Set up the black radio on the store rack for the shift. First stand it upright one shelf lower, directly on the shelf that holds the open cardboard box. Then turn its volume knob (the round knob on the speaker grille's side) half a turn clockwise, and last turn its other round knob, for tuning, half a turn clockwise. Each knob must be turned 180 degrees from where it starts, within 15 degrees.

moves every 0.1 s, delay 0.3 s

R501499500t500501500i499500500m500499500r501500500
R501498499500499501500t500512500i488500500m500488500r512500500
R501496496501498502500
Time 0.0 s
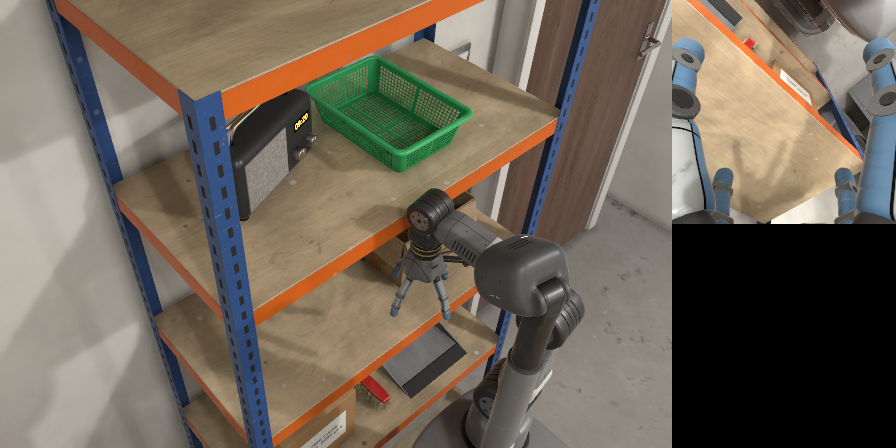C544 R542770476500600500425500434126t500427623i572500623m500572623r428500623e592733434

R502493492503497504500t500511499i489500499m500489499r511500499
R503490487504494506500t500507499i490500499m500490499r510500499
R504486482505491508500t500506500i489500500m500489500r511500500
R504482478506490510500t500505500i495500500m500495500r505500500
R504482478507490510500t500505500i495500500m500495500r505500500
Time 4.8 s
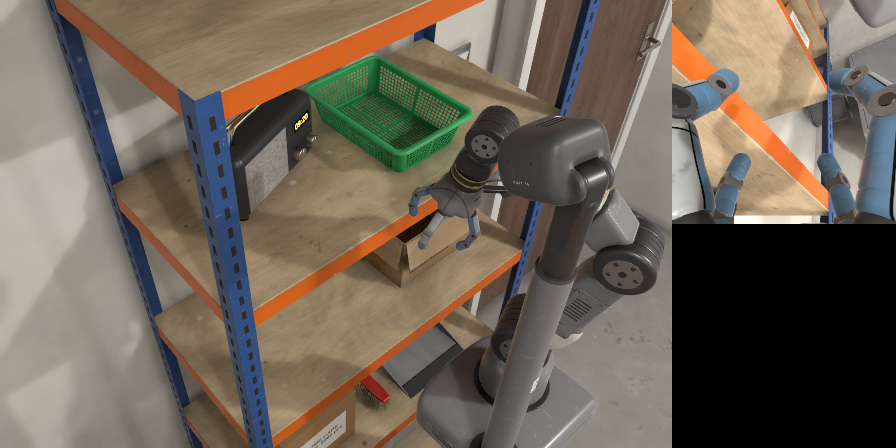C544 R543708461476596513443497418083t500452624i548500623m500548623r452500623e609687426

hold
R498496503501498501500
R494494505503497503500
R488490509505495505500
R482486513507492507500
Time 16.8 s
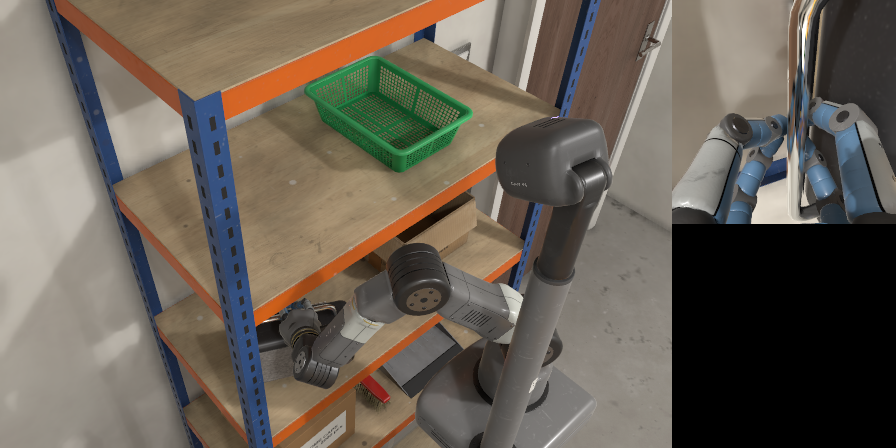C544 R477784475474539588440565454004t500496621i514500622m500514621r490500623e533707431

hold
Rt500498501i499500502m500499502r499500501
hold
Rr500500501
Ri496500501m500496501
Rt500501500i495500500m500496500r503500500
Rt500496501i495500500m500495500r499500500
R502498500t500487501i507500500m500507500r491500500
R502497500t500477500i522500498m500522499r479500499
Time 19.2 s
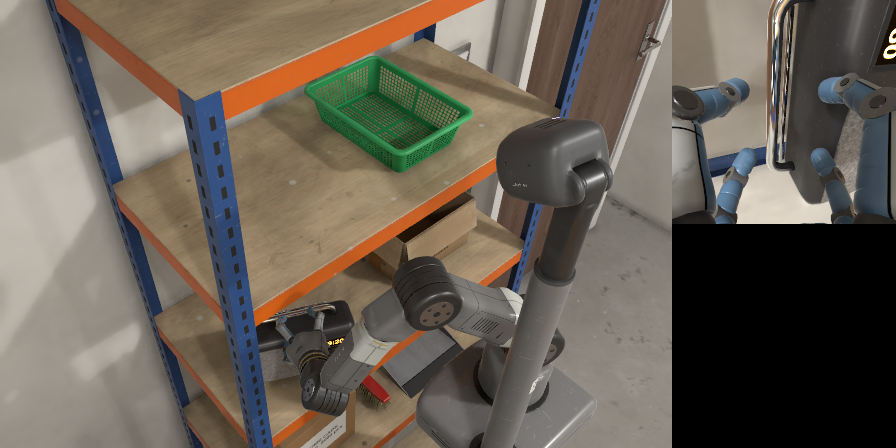C544 R482783460474536590450574456067t500460623i540500623m500540623r460500623e535708422

R508518495512493479500
R508519496512493478500
R508519496512494478500
R508519497512495479500
R508519497512496478500
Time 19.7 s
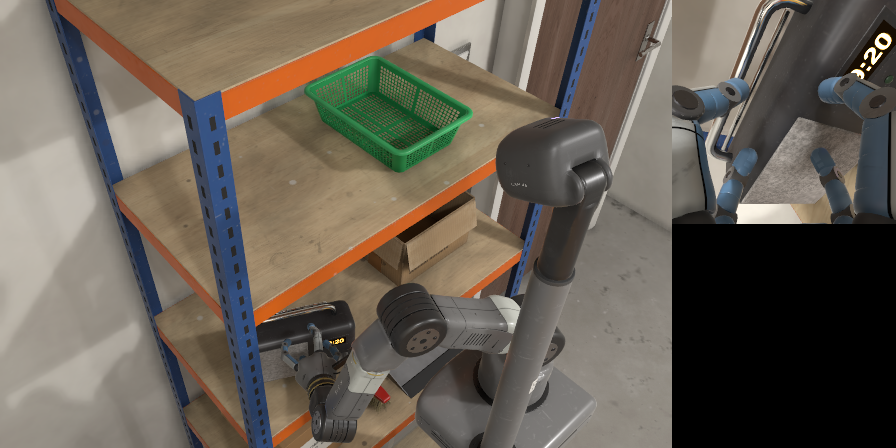C544 R486793458473525593487595471067t500460623i540500623m500540623r460500623e529719416

R508519497511496478500
R508518497511496479500
R508518497512497479500
R508518496512498478500
R507518497511498479500
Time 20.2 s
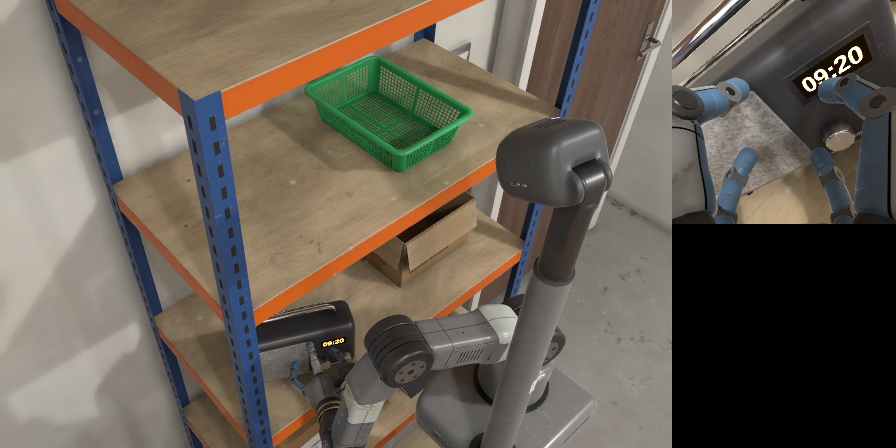C544 R489804456473514595529596495067t500460623i540500623m500540623r460500623e525733411

R507516498510498481500
R506513498508499484500
R505508498506500489500
R503505499504500494500
hold
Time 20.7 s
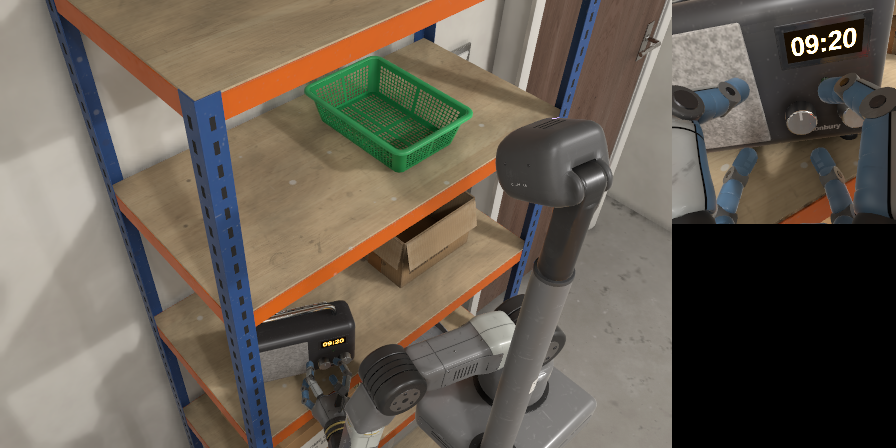C544 R493814455472503596562577516067t500460623i540500623m500540623r460500623e524746408

hold
hold
hold
R502499503t500508500i492500500m500492500r509500500
R503500506t500512500i488500500m500488500r512500500
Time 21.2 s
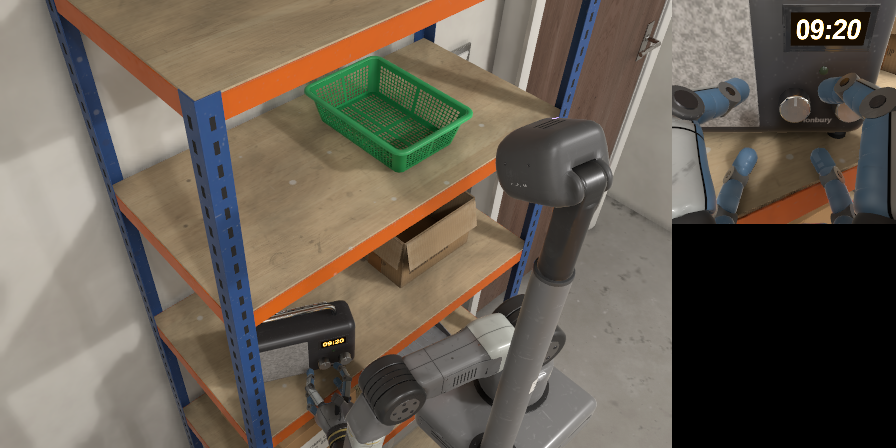C544 R494816454472500596568571520067t500460623i540500623m500540623r460500623e524749408

R504501509t500512500i488500500m500488500r512500500
R504501512t500503499i495500499m500495499r505500499
R502500512t500513495i481500493m500481493r519500493
R501500511t500504499i495500498m500495498r506500498
R500499507t500514495i481500492m500481492r520500492
R500499504t500498502i505500503m500505503r495500503
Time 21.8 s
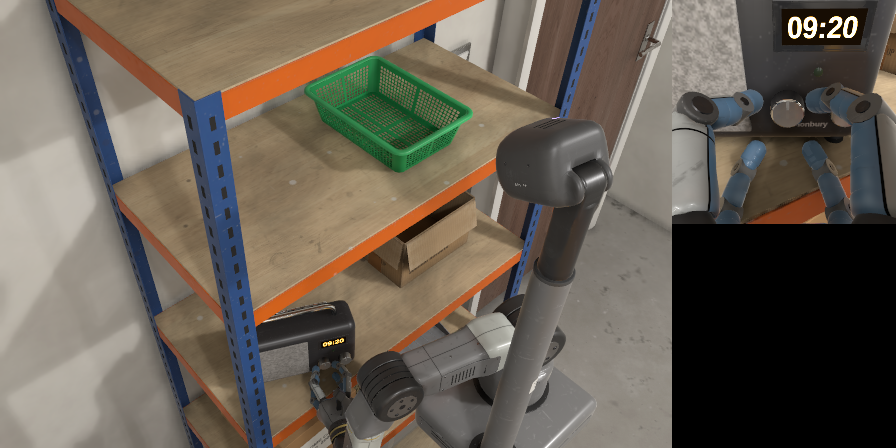C544 R495817458472500596568571520044t500471623i528500623m500528623r472500623e523749410

R500499502t500502500i495500500m500496500r504500500
Ri497500500m500501501r500500501
Rt500504499i492500498m500494498r506500498
Rt500504499r505500498
Rt500504499
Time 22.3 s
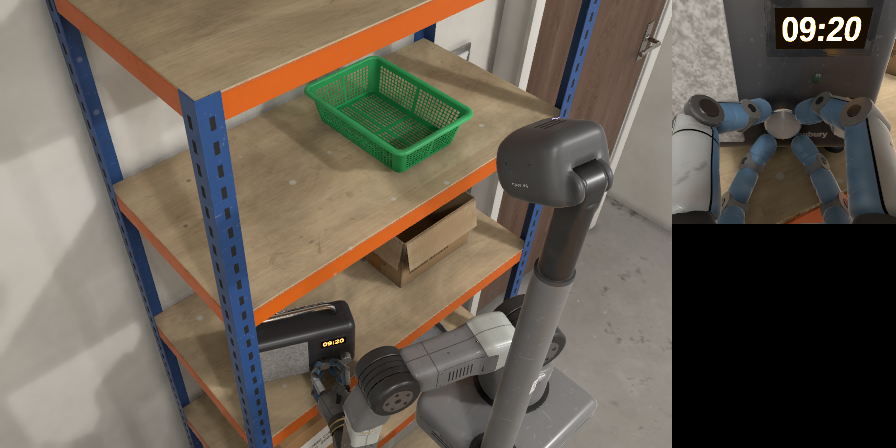C544 R494817461472500596568571520027t500478621i520500621m500518620r482500621e522749412

Rt500507498i489500496m500493498r508500497
R501499501499499502500t500508497i487500495m500492497r509500496
R501499501497499511500i486500493m500491496r510500495
R501500501494500523500t500509496i485500493r511500495
R501500501490500537500m500491495r511500494
R501500501487500546500
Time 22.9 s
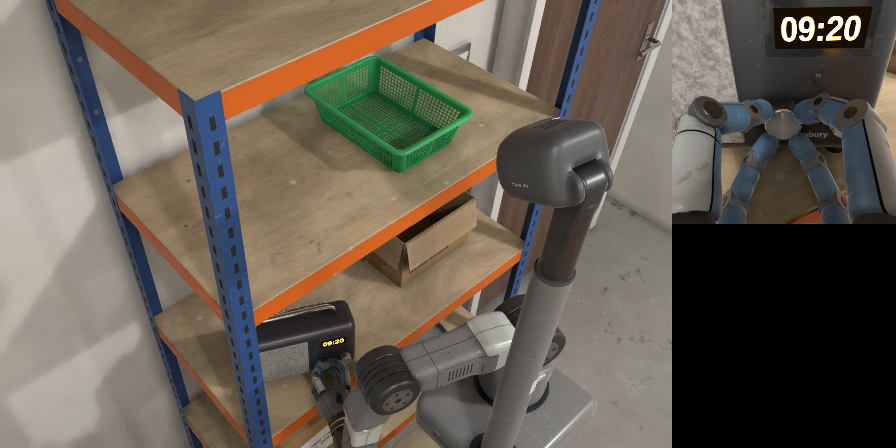C544 R494817461471500596563576519021t500480622i519500621m500514620r485500620e522749412

R501500501486500550500
R502500501486500551500
R502501501486500551500
R502501502486500551500
R503501502486500550500
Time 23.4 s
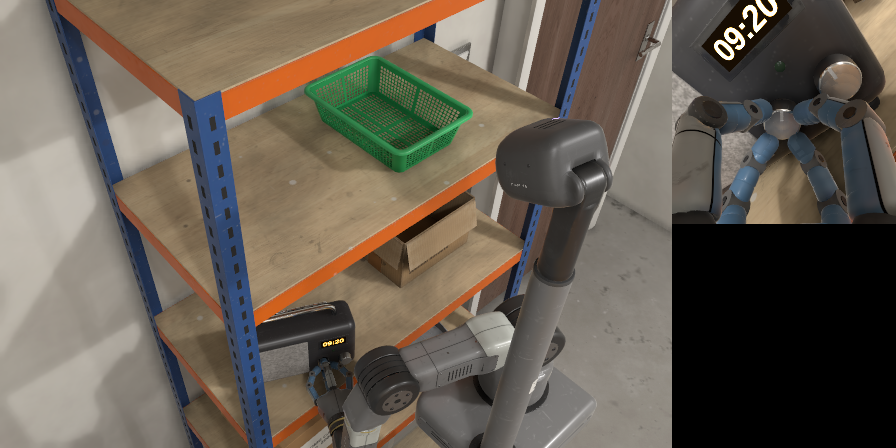C544 R494817461471500596487599496021t500480622i518500621m500514619r485500620e522749412

R503502502486500550500t500510495i487499494m500493497r512499494
R502502502486500551500i488499494r514499493
R502501502486500552500i491499495r516499492
R502501502486500551500i492499496r517499492
R502501503485500551500i493499496r516499492
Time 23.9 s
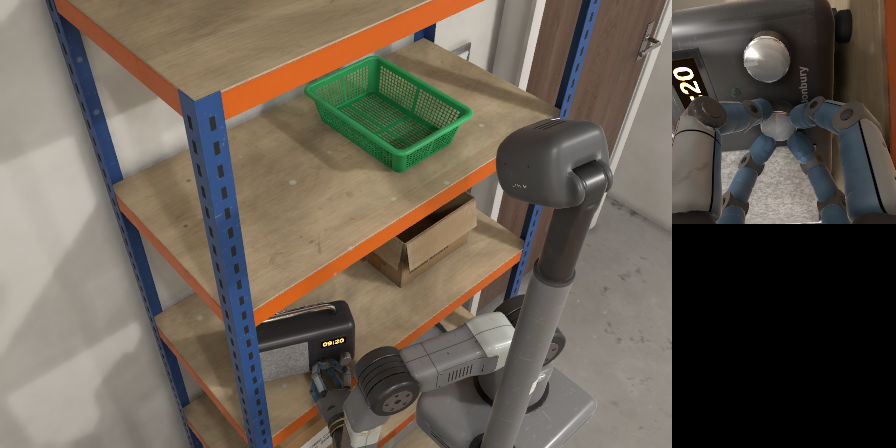C544 R493817461471499596414544474020t500480622i514500620m500512618r482500621e522749412

R502501503485500550500t500507497i498498500m499497499r513498494
R502501503486500549500t500501499i505498502m498502501r507498497
R501502504488500542500t500499500i507498503m498503501r508498496
R501502504491500531500t500498501i506499503m497502501r509499496
R500501504495500517500i499500500r505500498
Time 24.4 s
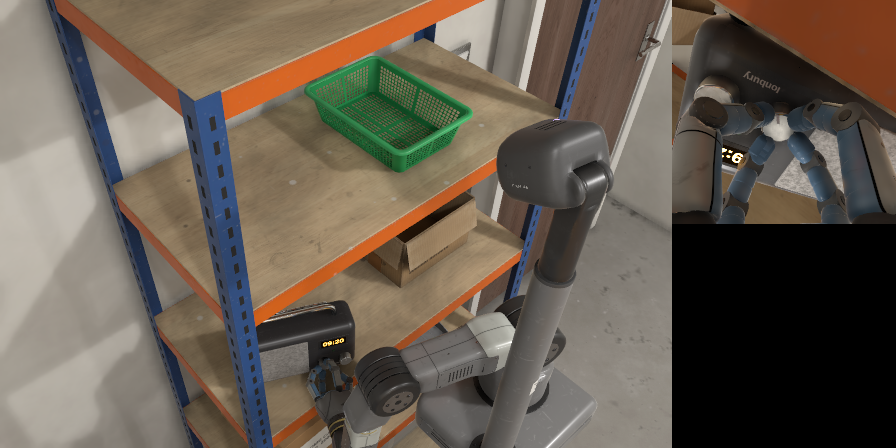C544 R494816460471499596417451474018t500483620i513500619m500514620r481500622e522749412

R500501504i497500499m500499500r505500499
hold
R500501504499500500500r505500499
hold
hold
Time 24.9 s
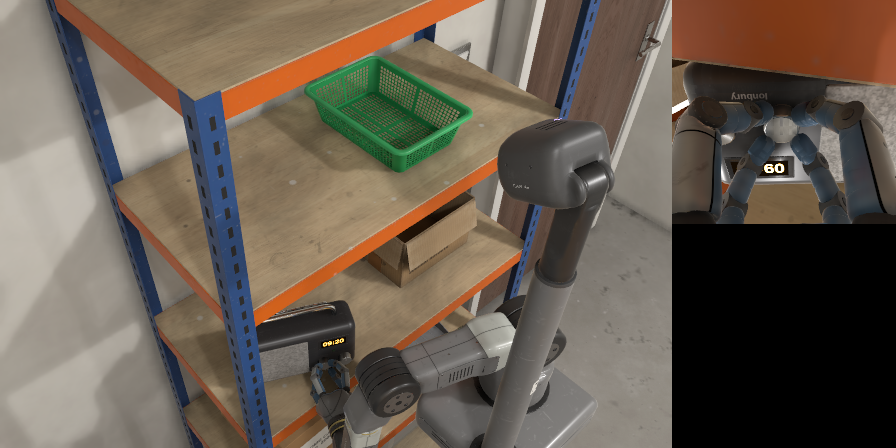C544 R494816460471499596435427480023t500481621i515500620m500516620r480500621e522749412

R500499502500500500500
hold
R500500502
hold
hold
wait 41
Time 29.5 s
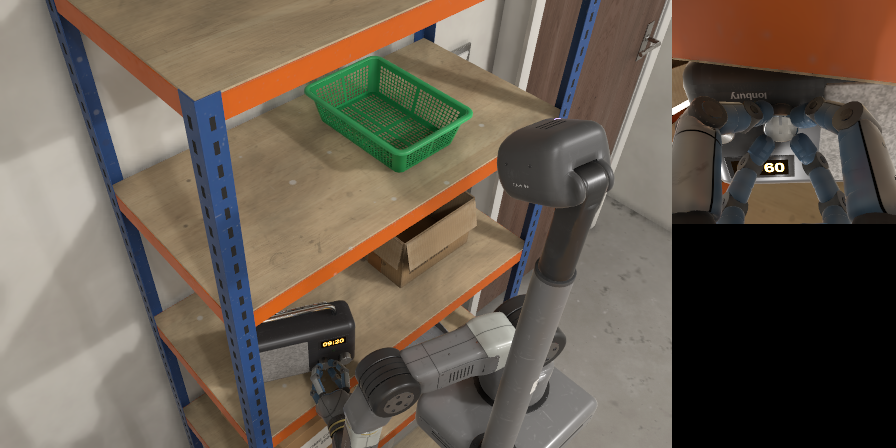C544 R494816460471499596436426480022t500481621i515500620m500516620r481500621e522749411

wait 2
R501499501500500500500
hold
Rt500502500i499500500m500498500r506500498
hold
Rm500498500r506500498
R500500502m500499500r505500499
R500500502499500498500t500496501i505500501m500504501r499500500
R500500501499500497500t500492502i511500503m500510503r493500502
R501500498499500497500t500490502i513500503m500512503r491500502
R503500495501500494500r490500502
R505499492503500489500
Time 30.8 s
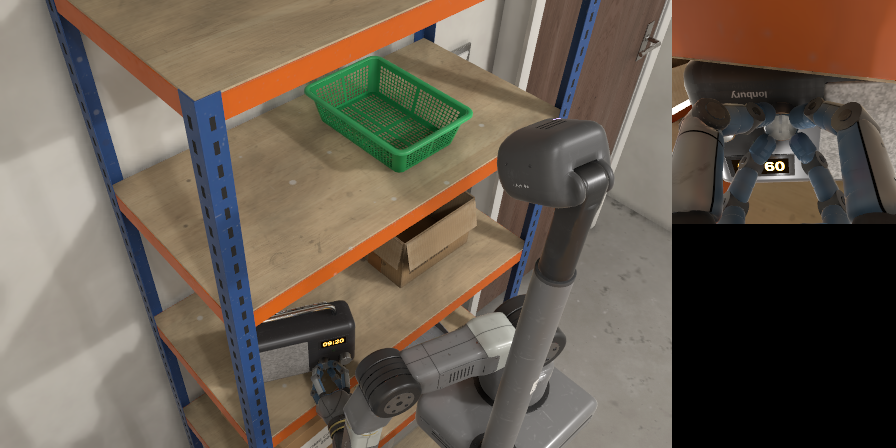C544 R494816460471500596435427480023t500481621i516500621m500516621r481500621e522749411

R506499493505500480500r497500500
R506499496509500467500
R507499500512500457500
R508499502513500452500
R508499502513501451500
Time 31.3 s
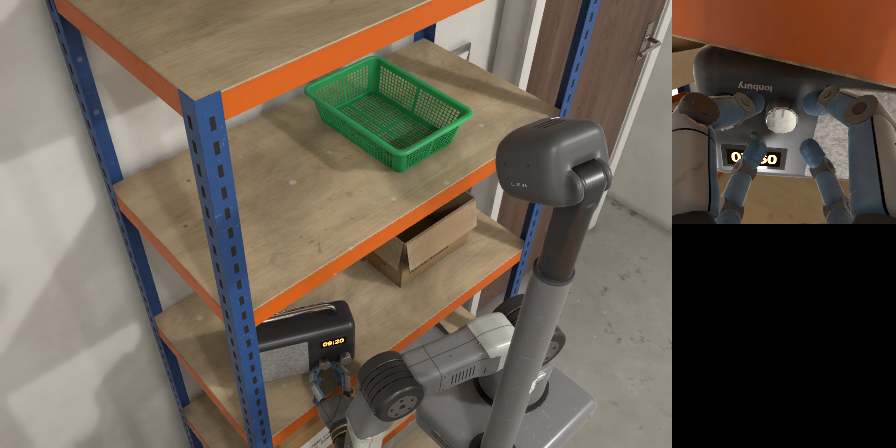C544 R495817457471501596419447476042t500472623i527500623m500527623r472500623e524749408

R507499502513501451500
R507499502513500450500
R508500502513500450500
R508500502514500450500
R508499502514500450500
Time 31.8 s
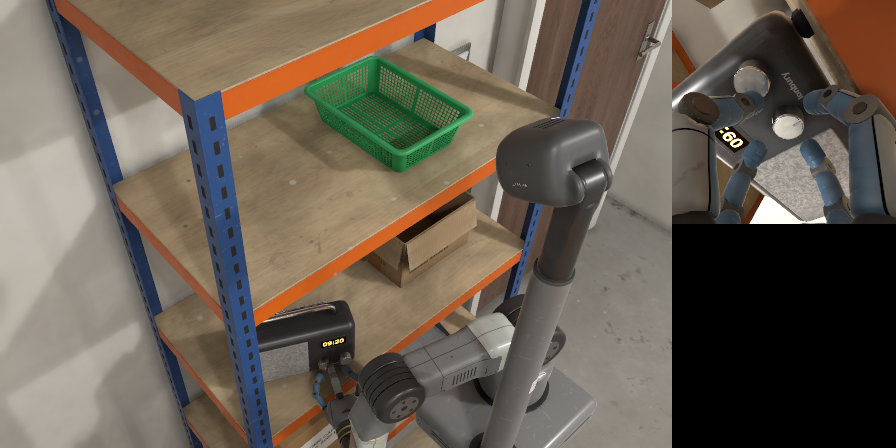C544 R499817458472500596411536474042t500472623i527500623m500527623r472500623e524748408

R508499502513500450500
R507499502513501451500
R507499502514500451500
R508500502514500450500
R508500502513500452500
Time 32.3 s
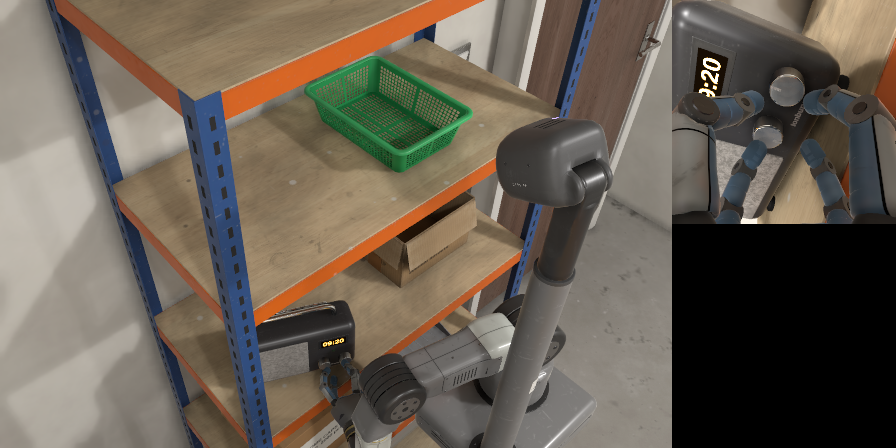C544 R503817459472500596487599496042t500472623i527500623m500527623r472500623e524748407

R507499503512501456500
R505499505509500466500
R502499507505500481500
R499499509502500492500
R498499510
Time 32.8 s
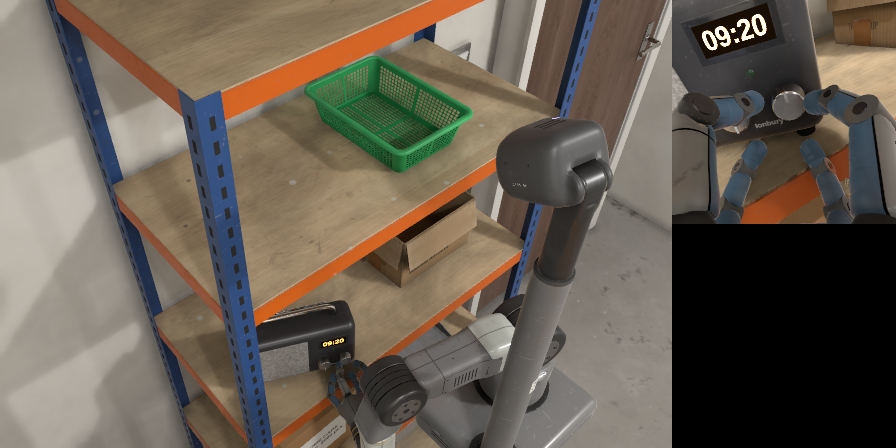C544 R506817460472499596559579518042t500472623i527500623m500527623r472500623e524749407

R499499509
R500499506
R500499504
hold
hold
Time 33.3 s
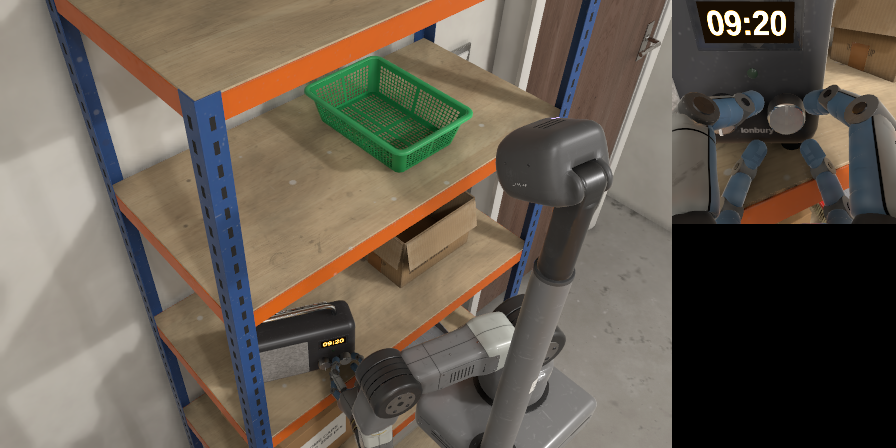C544 R505817464471500596568570521042t500472623i527500623m500527623r472500623e523749411

hold
R502497499t500505500i495500500m500494500r505500500
R503496499
Rt500505500i495500500
R502499500t500505500i494500500m500494500r505500500
Rt500505500i495500500m500494500r505500500
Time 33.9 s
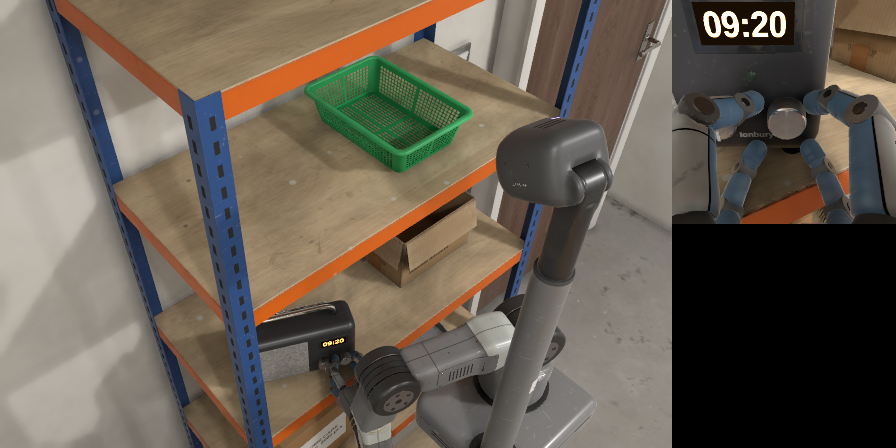C544 R505817465471500596568571521036t500475623i525500623m500524624r475500623e523748411

R501499500500500502500t500505500i494500500m500494500r505500500
R501499500497500511500t500500499i499500500m500494500r505500500
R501499501493500523500t500499499i500500499m500494499r505500500
R501499501490500536500m500498499r505500500
R501499500488500546500r505500500
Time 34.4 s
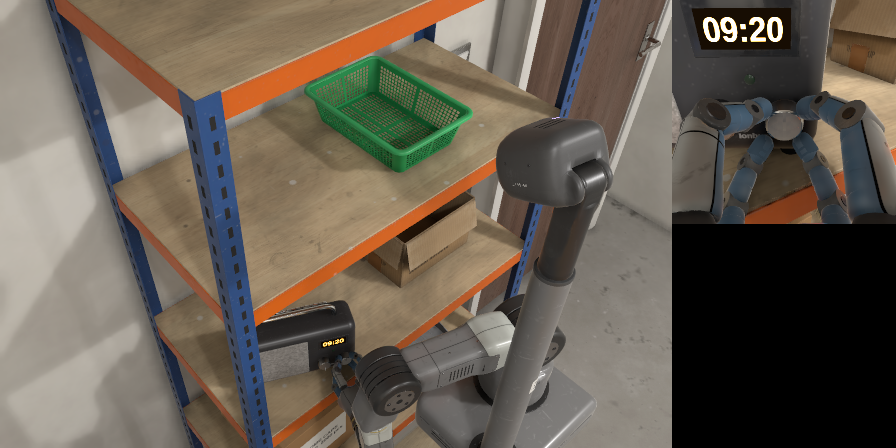C544 R505816464471499596563575519024t500480624i521500624m500517624r481500623e523748411

R501499500487500550500t500502500i496500499m500495498r503500499
R502499501486500551500t500508497i488500496m500488495r510500495
R502499501486500551500t500511495i484500493m500484492r515500491
R502499501486500551500t500512495m500486493r516500491
R503498501486500551500t500513494i486500493m500485492r518500490
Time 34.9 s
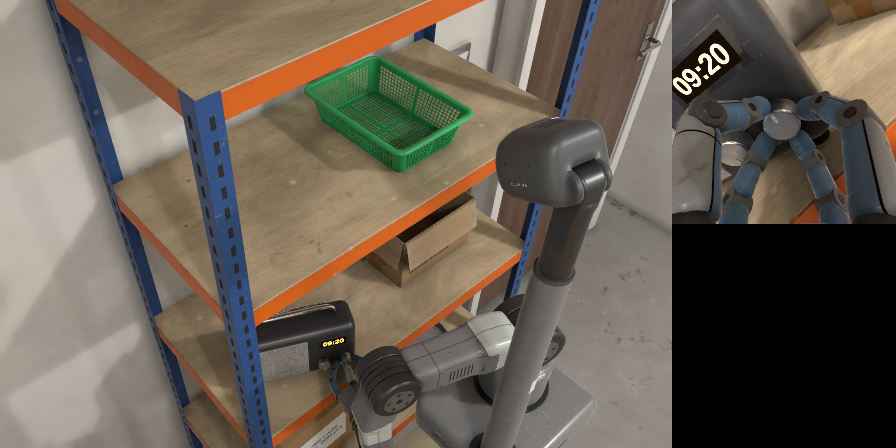C544 R505817464471500596488599496023t500478623i519500623m500514623r484500624e523748411

R503499500486500551500t500514494i485500493m500484491r520500489
R504499501486501551500t500515493i484499492m500483490r521499488
R504500501486501551500i485499492r521499488
R504500501486500550500i485499492r521499488
R505501501486500551500
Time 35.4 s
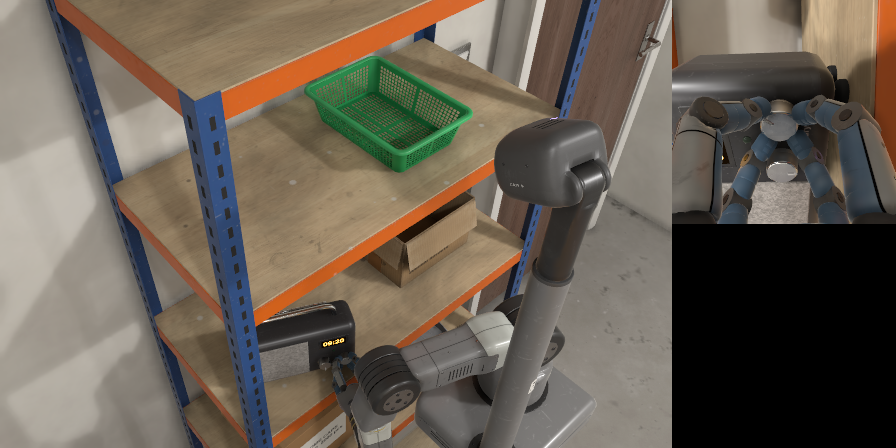C544 R504816464471500596414544474021t500479623i516500622m500513623r483500623e523747411

R505502501486500551500
R504502501486500549500i485499492m499482490r521499488
R504503502488500540500i485499492m499482490r521499488
R503503502490500530500i485499492m498482490r521499488
R503503503494501517500t500513494i483500491m500480489r520500489
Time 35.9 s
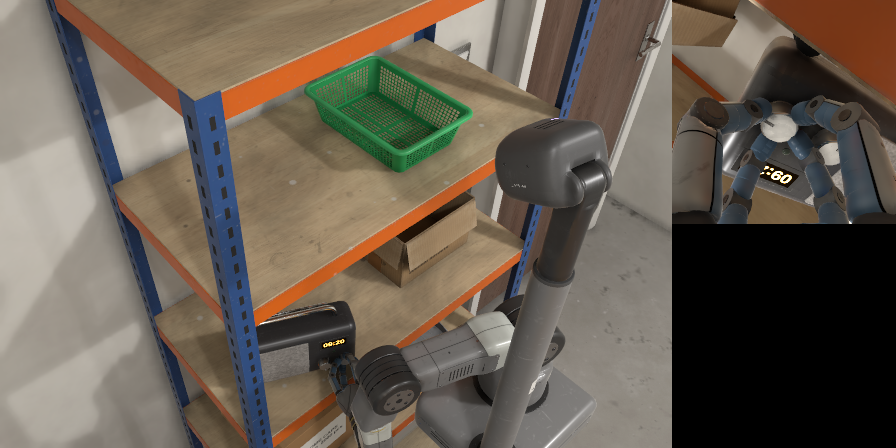C544 R504816464471499596413459473021t500479623i516500622m500513623r483500623e523747411

hold
hold
R503504502498500499500
hold
hold
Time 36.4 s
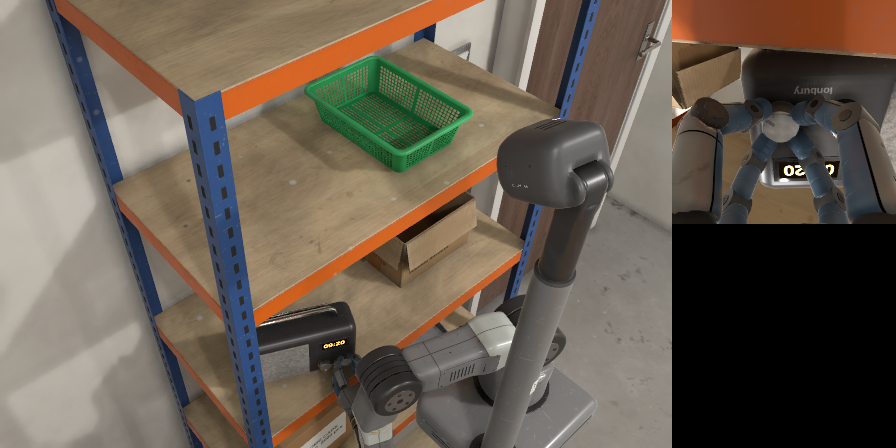C544 R505815464471499596435427480021t500479623i516500622m500513623r483500623e523747411

R501499501500500500500
hold
R501500501
hold
hold
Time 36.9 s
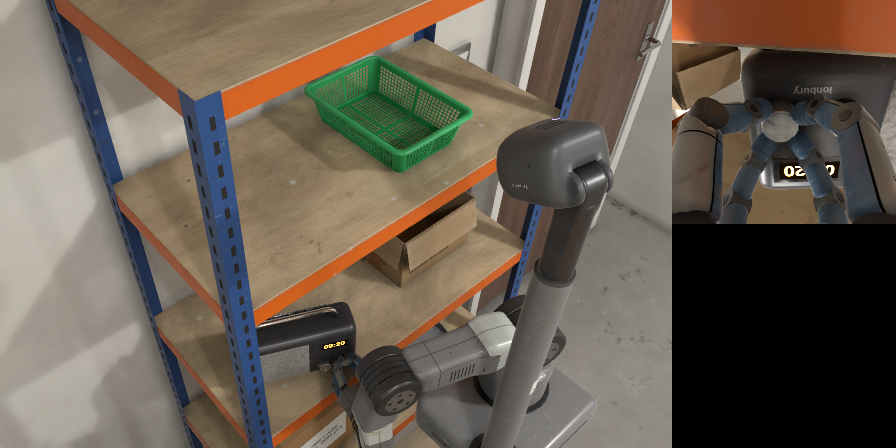C544 R505815464471499596435426479021t500479623i517500622m500512623r484500623e523747411

R501499500500500500500
hold
hold
hold
hold
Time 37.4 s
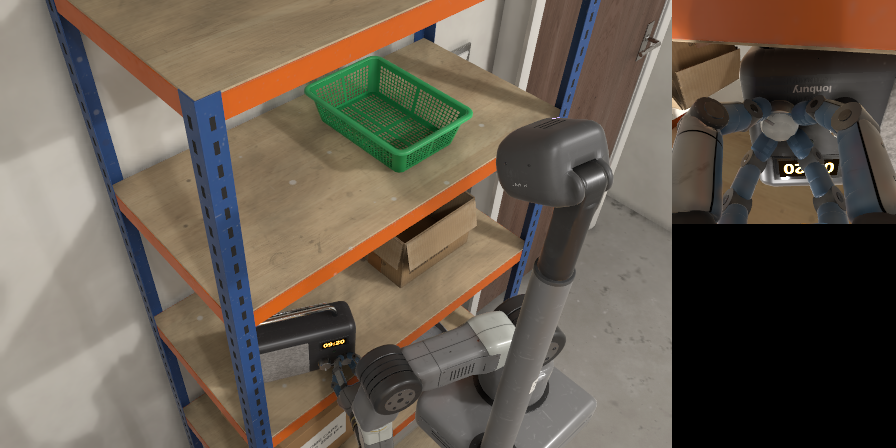C544 R505815464471499596436426480021t500478623i517500622m500512623r484500623e523747411

R501499500500500500500m500482489
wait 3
Rt500509496i489499495m500488494r513499494
Rt500502499i497500499m500497499r503500499
Rt500498500i501500500m500502500r499500500
Rt500497500i504500500m500504500r497500500
Rt500496500i505500500m500505500r496500500
hold
Rt500499500m500504500r496500500
Rt500502500i502500500m500507500r496500499
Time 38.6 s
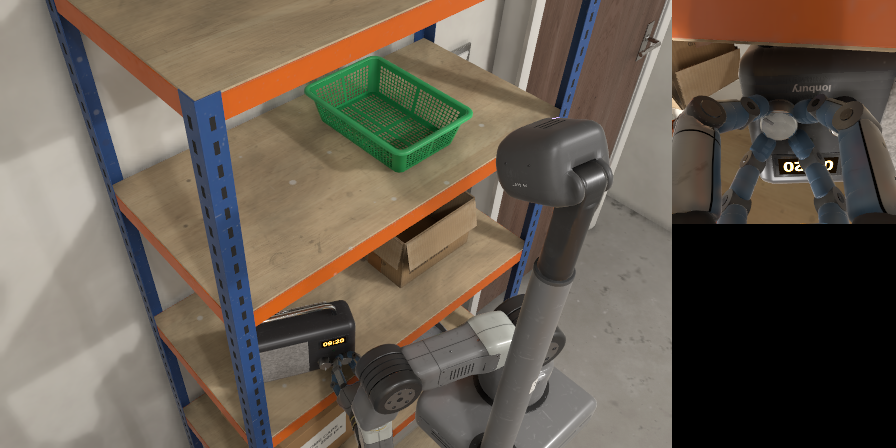C544 R504815464471499596436426480026t500475623i519500622m500515623r481500624e523746411

R502500500500500496500t500502500i502500500
R503503501503501484500m500505500
R503504501506501474500m500503500
R502503501507500471500
R501501501507500475500i501500500
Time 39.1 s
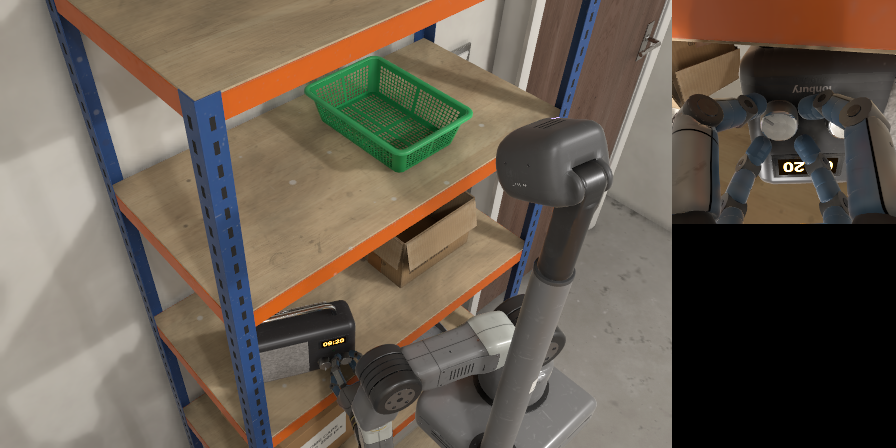C544 R505815464471500596432430479034t500475623i523500623m500523623r476500623e523747411

R501499501504500486500
hold
R501499500500500499500
hold
hold
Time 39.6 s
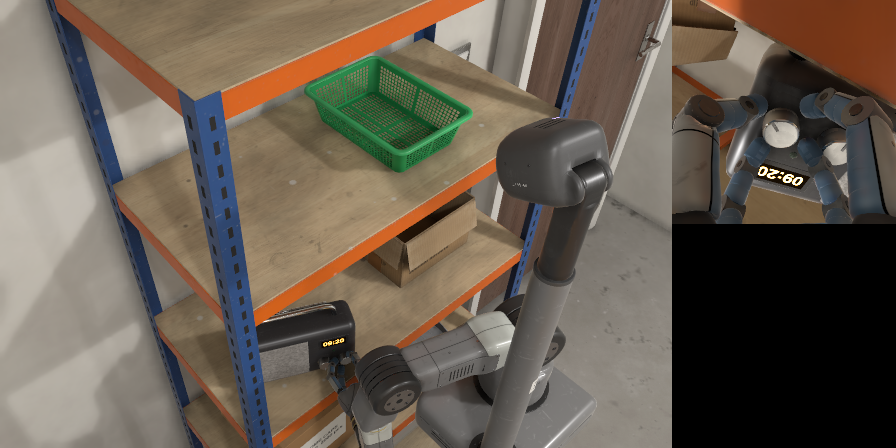C544 R505816465471500596410464473036t500475623i524500623m500524623r476500623e523747411

hold
hold
Rm500501501
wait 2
R501498501t500505500i496500500m500495500r504500500
R502496501m500494500
Rt500505500
Rt500505500i496500501m500494500r504500501
Rt500505500i496500501m500496500r504500501
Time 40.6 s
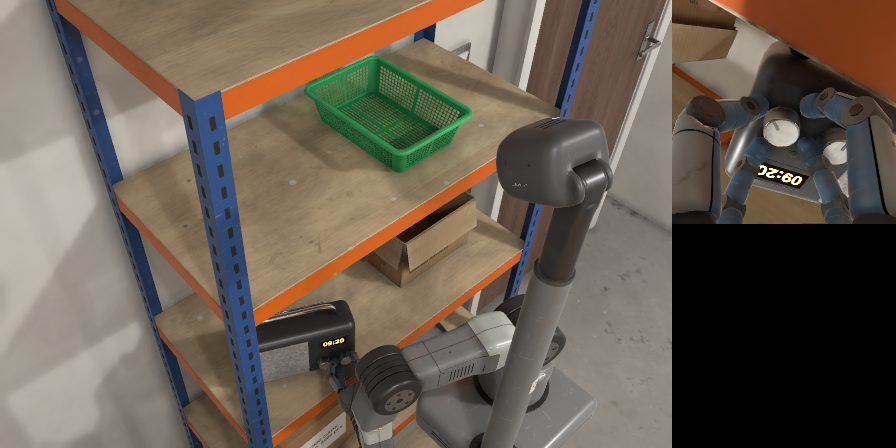C544 R505816465471500596410465473030t500479623i523500623m500522624r478500623e523747411

Rt500505500i495500500m500499499r505500500
Rt500500499i494500500r501500500
Rt500502499i498500499m500496498r503500499
Rt500507497i491500496m500488496r510500496
R501498501499500503500t500513495i485500492m500482492r517500492
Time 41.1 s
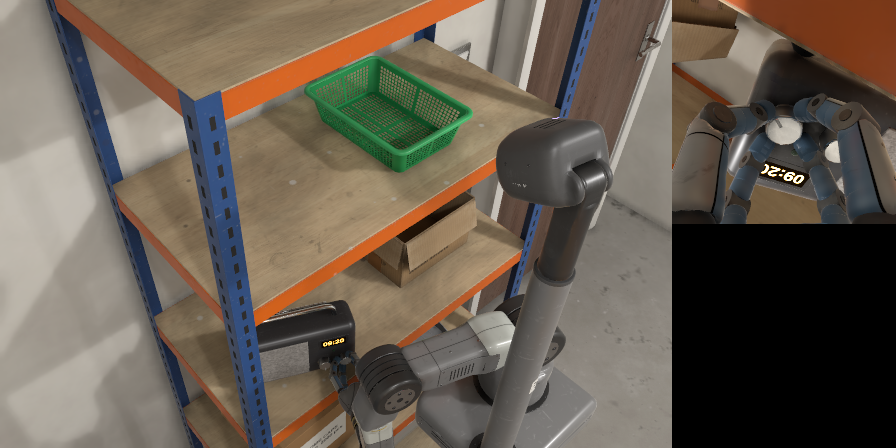C544 R505816465471500596410465473024t500482624i518500624m500519624r481500624e523747411

R501498500496500513500
R502499500493500526500m500483492
R502499501490500538500t500512494i485500492
R502499501488500545500i484500492m500482492r516500492
R503499501489500542500t500513493i483500491m500481490r518500491
R503499501491500534500t500514493i481500490m500479489r520500490
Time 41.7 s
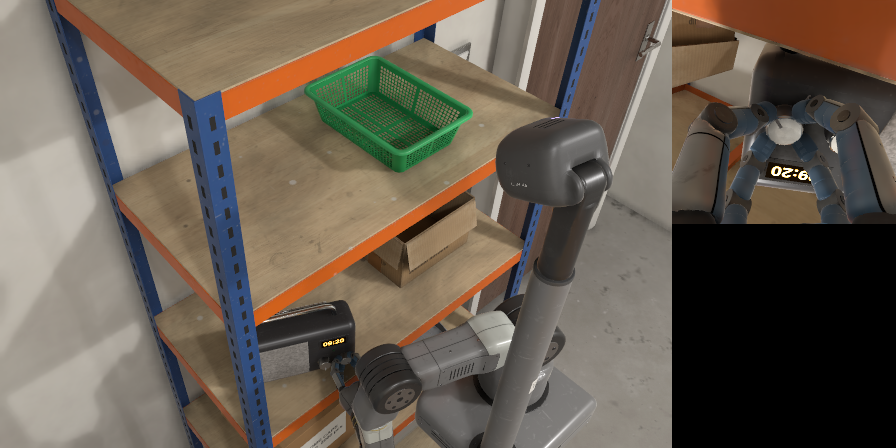C544 R505816465471501596428433479021t500484624i517500623m500518624r482500623e523746411

R503499501495500519500t500515492i480500489m500478488r520500489
hold
R503499501500500501500
hold
hold
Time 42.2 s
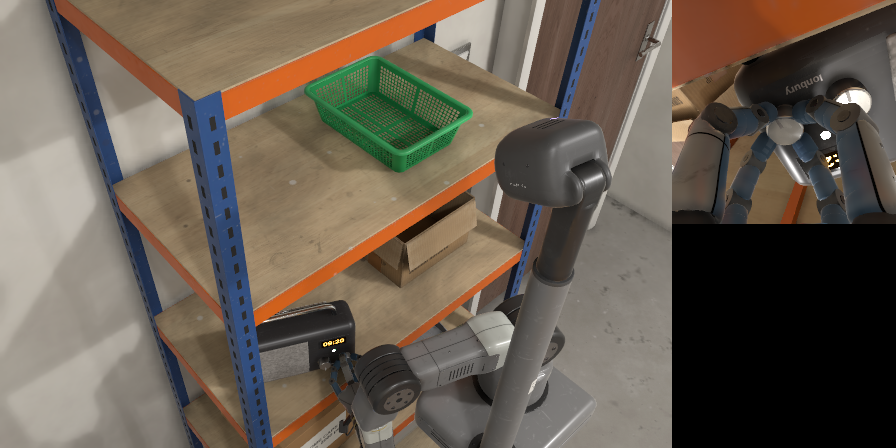C544 R505816465471500596469406491021t500484623i517500623m500518624r483500623e523747411

R502499500500500500500
hold
hold
hold
R501499500500500500500
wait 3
Rt500514493i481500490m500479489r519500490
Rt500507497i490500496m500489496r509500496
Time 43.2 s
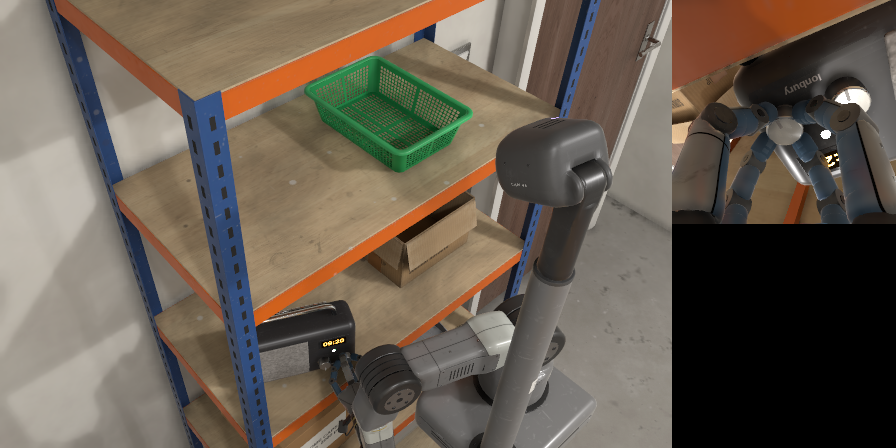C544 R505816465471500596470405491021t500484623i517500623m500518624r483500623e523747411

Rt500499500i501500500m500501500r499500500
Rt500498500i502500500m500502500r498500500
Rt500496500i504500500m500504500r496500500
Rt500494499i506500499m500505499r495500499
hold
Ri503500500m500502500r498500500
Rt500499500
R503499496m500499500
R506499490500501499500i499500500
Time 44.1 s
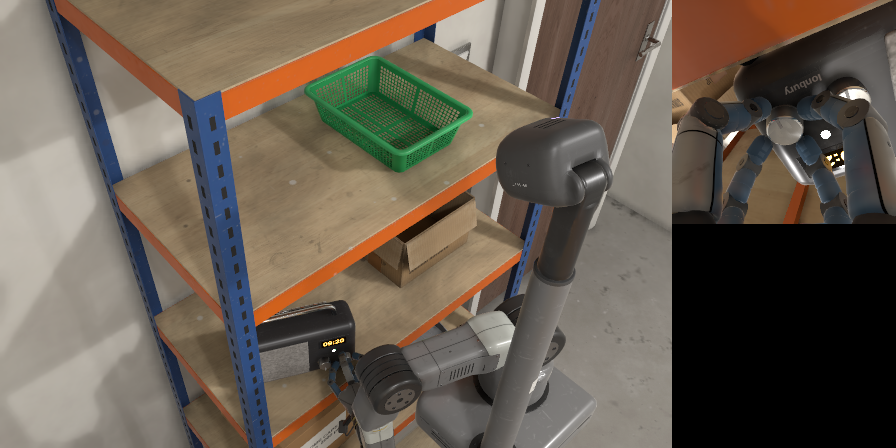C544 R505816465471500596469405491034t500477623i523500623m500524623r477500623e523747411

R507499481
R507499470
R506499468
R505499473
R503499483
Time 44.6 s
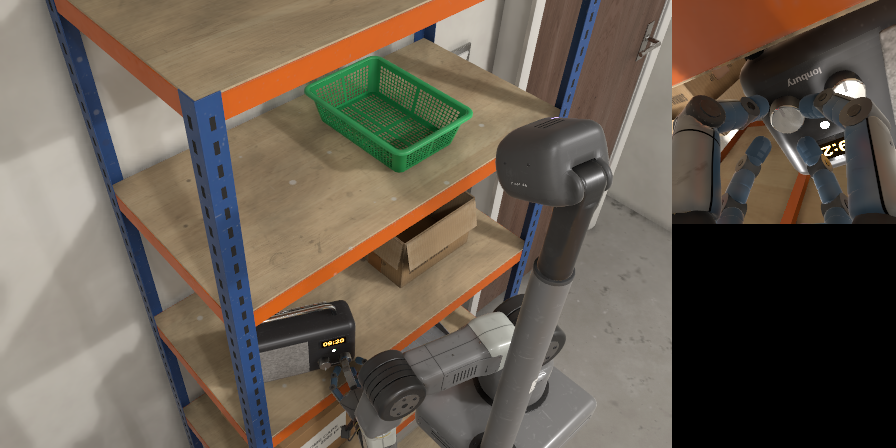C544 R507816459471500596468406491034t500476623i523500623m500523623r477500623e526747404

R501499493
hold
R501499501
hold
hold
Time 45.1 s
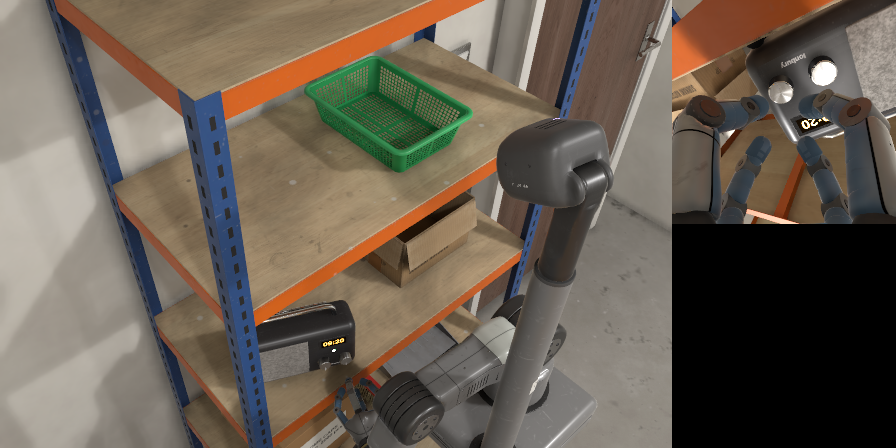C544 R509816448471500596469406491034t500476623i523500623m500523623r477500623e530747398

hold
hold
hold
hold
hold
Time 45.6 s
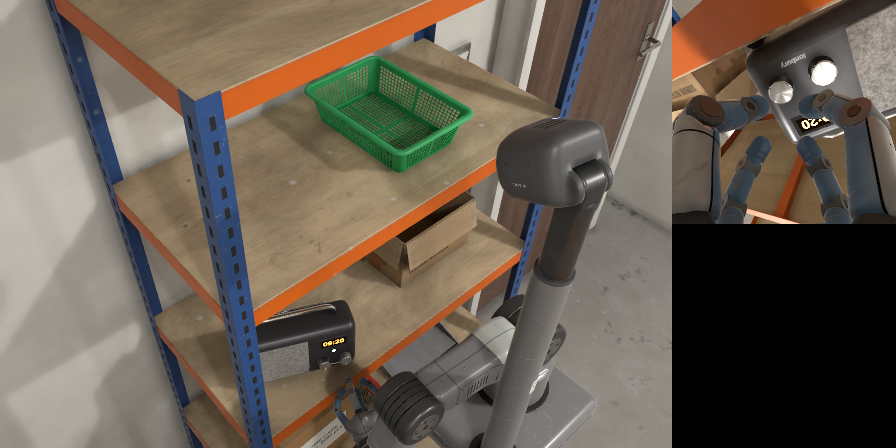C544 R509816448471500596469406491034t500476623i523500623m500523623r477500623e530747398

hold
hold
hold
hold
hold
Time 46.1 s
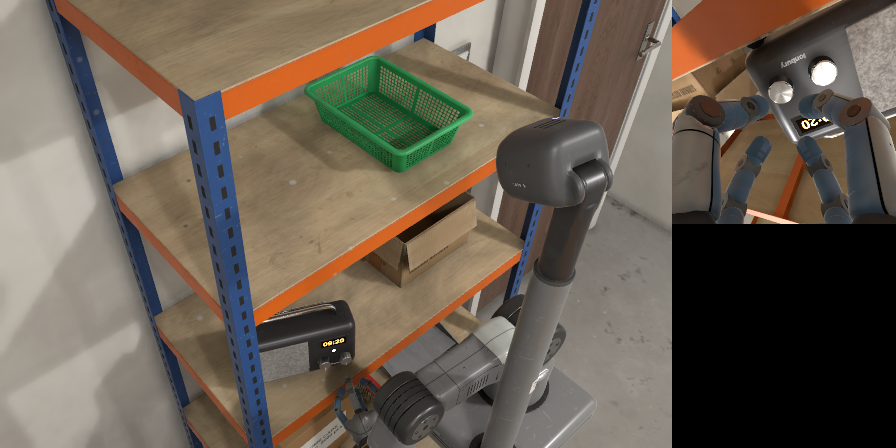C544 R509816448471500596469406491034t500476623i523500623m500523623r477500623e530747398

done
